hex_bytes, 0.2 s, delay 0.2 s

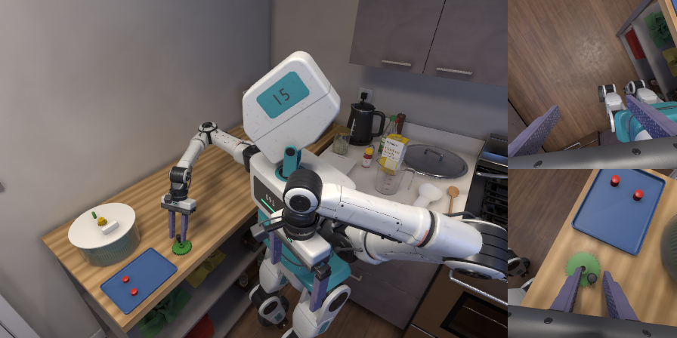R -324 872 787, -12 94 -31, -93 0 36, 41. L 77 578 387, 0 100 0, -53 0 85, 128. Base. Camera 919, -1 57 82, 100 2 0

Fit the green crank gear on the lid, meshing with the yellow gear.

800800800800800800FED800800800800800800000800800800
